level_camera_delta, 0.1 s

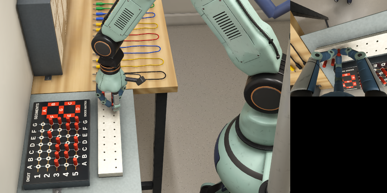R -94 991 929, 1 100 0, -65 0 -76, 9, tips 0 -12 147, 12 7 146, -11 6 147. Base. Camera 1036, 0 72 70, 100 -1 0

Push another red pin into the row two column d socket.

R501499500500500500491t500511494i486492491m515491491
